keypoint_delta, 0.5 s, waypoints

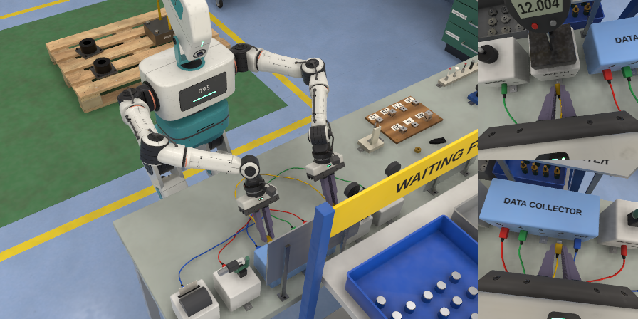R 77 1359 983, 22 91 -36, -85 0 -53, 17. L 310 1360 1127, 23 91 -36, -85 0 -53, 12. Base. Camera 1412, -1 71 70, 100 1 0

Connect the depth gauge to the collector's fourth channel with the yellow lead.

R503499493486500492515500510 L503498494509501507490501495 B500500500
